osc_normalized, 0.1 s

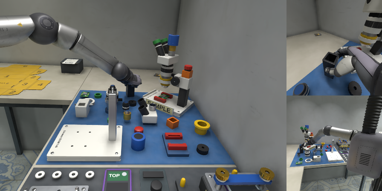R 730 -246 71, 41 57 -71, 81 -59 0, 31, tips 12 18 104, 20 61 105, 6 61 105, -9 34 50. Base. Camera 15 -753 413, 78 47 -42, 54 -84 7

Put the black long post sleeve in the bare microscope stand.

[-0.002, 0.001, 0.065, 0.000, 0.000, 0.000, 0.60, 0.000, 0.000, 0.000, 0.000, 0.000, 0.000, 0.000, 0.000, 0.000, 0.000, 0.000, 0.000, 0.000, 0.000, 0.000]
